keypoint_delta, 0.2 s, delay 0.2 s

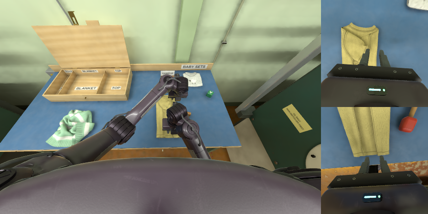R 64 582 209, 0 100 0, 100 0 0, 30. L 101 580 442, 0 94 34, 100 0 0, 29. Base. Head 0 57. Camera 665, 0 84 54, 100 0 0

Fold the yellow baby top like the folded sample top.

R504501500499500502499500498 L490497496498501501498502496 B500500500
